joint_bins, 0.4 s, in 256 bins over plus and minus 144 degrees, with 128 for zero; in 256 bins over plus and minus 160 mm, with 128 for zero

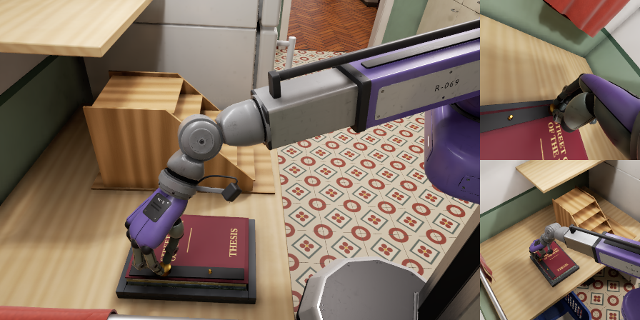R joints -40 80 130 25 -50 -43, 531 494 67, -1 0 -100, 31 95 -1, 6, tips 14 38 120, 23 59 122, 6 57 121, -8 28 68, -17 30 59. Torso joints 699. Base. Camera 288 774 576, 29 -73 -62, -92 -40 4

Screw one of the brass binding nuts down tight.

122 128 115 97 131 180 0 128 128 128 128 128 128 128 128 128 128 128 127 127 129 125 128 128 128 128
